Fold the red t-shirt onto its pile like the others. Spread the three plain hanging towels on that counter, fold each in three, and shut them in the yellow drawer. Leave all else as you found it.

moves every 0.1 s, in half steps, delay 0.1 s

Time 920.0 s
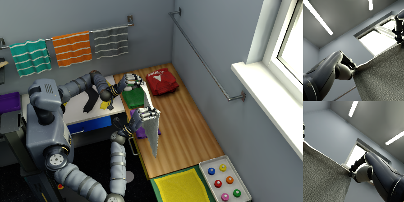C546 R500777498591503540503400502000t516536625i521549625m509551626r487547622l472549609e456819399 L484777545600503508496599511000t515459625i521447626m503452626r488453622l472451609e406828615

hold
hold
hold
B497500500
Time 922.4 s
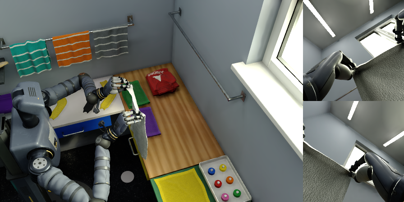C546 R482777492591504541504400502000t516536625i521549625m509551626r487547622l472549609e437819393 L466777540600504508495599509000t515459625i521447626m503452626r488453622l472451609e388829610

R493510482498496506500 L495514481494500504500
R495514481498496506500 L496520483494500504500
R497518481498496504500 L496524483493502506500
R499522482498496506500 L496528483491502505500
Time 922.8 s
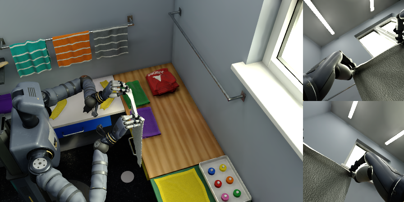C546 R481780488590508543507400503000t516536625i521549625m509551626r487547622l472549609e433819387 L465782536599508507492600505000t515459625i521447626m503452626r488453622l472451609e391831607

R499526482498496506500 L496532483491500505500e508520486
R499530487495494507500 L499536487494502508500e504514491
R501534487494492508500 L502540490496502509500e498518495
R504546491495492511500 L503550493497502512500e494520499
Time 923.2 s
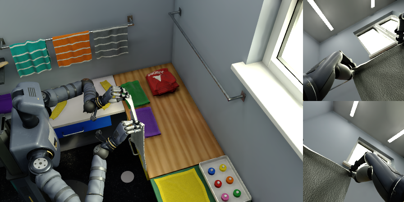C546 R480786484588513547512401507000t516536625i521549625m509551626r487547622l472549609e428820382 L464789532599513505487599500000t515459625i521447626m503452626r488453622l472451609e393835604

R503554493495490511500 L502556494499504513500
R503562493493490510500 L502560494499504513500
R503564493493490510500e475502478 L502562494499504513500
R502562494493492510500 L502562496501504513500t505459477
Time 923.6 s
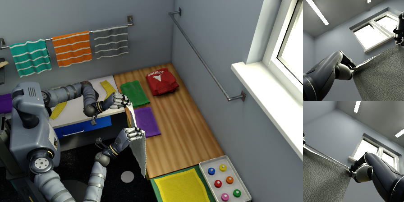C546 R481799483583522552519403512000t516536625i521549625m509551626r487547622l472549609e422822376 L465802531597523502477597499000t515459625i521447626m503452626r488453622l472451609e390841604

R503558497493492510500 L503558499500504511500e481514509
R508556501494494508500 L506554501501504509500
R513552501495496507500 L512552503501502509500
R516550503495496507500 L517550505499502508500
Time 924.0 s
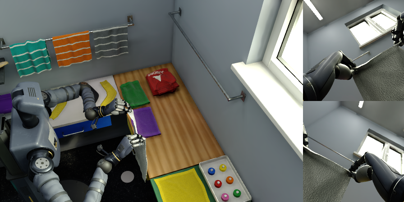C546 R482813482578530555524405517000t516536625i521549625m509551626r487547622l472549609e419823373 L466816530595530500470595501000t515459625i521447626m503451626r488453622l472451609e386845605

R520546504495496507500 L519546506499502506500
R519542506496496505500 L519542506499502506500
R519536506496498505500 L519538506499502506500e491504505
R517532505 L517532507500502504500e494498504
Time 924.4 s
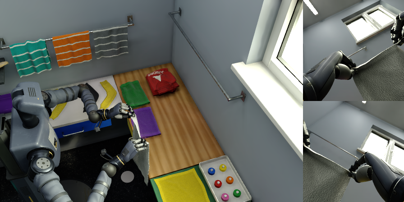C546 R486823483575535556528406521000t516536625i521549625m509551626r487547622l472549609e419826374 L470826532594535498465594500000t515459625i521447626m503451626r488453622l472451609e383849605

R514526504498498504500 L513526506500502504500
R507516503 L509516504
hold
hold
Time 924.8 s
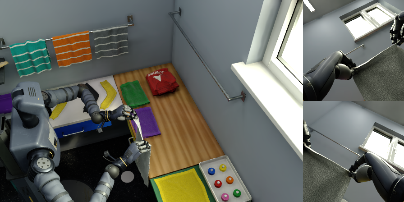C546 R489828484574537556530407523000t516536625i521549625m509551626r487547622l472549609e420828376 L473831533593537497463593501000t515459625i521447626m503451626r488453622l472451609e382849606

hold
hold
hold
L498498499
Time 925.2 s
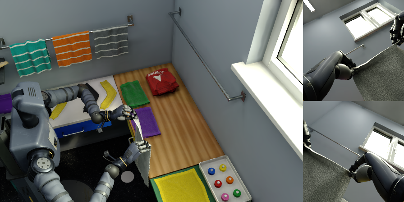C546 R489828484574537556530407523000t516536625i521549625m509551626r487547622l472549609e420828376 L473831533593537497463593501000t515459625i521447626m503451626r488453622l472451609e382849606

hold
hold
R500500500 L500498500
hold
